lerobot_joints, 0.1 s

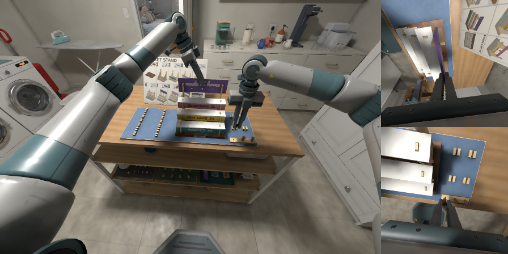R joints 91 37 -86 100 -85 96 65, 599 -181 955, -6 0 -100, -1 -100 0, 14. L joints 89 9 -60 51 92 -94 -47, 770 -14 1076, 0 -47 -88, 100 -1 0, 6. Torso joints 664. Base. Head 4 45. Camera 138 5 1391, 70 5 -71, 7 -100 0
{"right_j1.pos": 91.0, "right_j2.pos": 36.6, "right_j3.pos": -85.8, "right_j4.pos": 100.5, "right_j5.pos": -85.2, "right_j6.pos": 96.0, "right_j7.pos": 64.8, "right_grip.pos": 11, "left_j1.pos": 89.3, "left_j2.pos": 9.1, "left_j3.pos": -59.9, "left_j4.pos": 51.4, "left_j5.pos": 91.5, "left_j6.pos": -94.0, "left_j7.pos": -47.3, "left_grip.pos": 4, "t1.pos": 663.5, "forward.pos": 0.0, "left.pos": 0.0, "turn_left.pos": 0.0, "pan.pos": 4.0, "tilt.pos": 44.9}

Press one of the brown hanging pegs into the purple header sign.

{"right_j1.pos": 93.5, "right_j2.pos": 38.5, "right_j3.pos": -85.0, "right_j4.pos": 108.9, "right_j5.pos": -93.2, "right_j6.pos": 92.9, "right_j7.pos": 71.0, "right_grip.pos": 0, "left_j1.pos": 89.2, "left_j2.pos": 9.0, "left_j3.pos": -59.9, "left_j4.pos": 51.2, "left_j5.pos": 91.6, "left_j6.pos": -94.1, "left_j7.pos": -47.5, "left_grip.pos": 0, "t1.pos": 663.4, "forward.pos": 0.0, "left.pos": -0.1, "turn_left.pos": 0.0, "pan.pos": 4.0, "tilt.pos": 44.9}
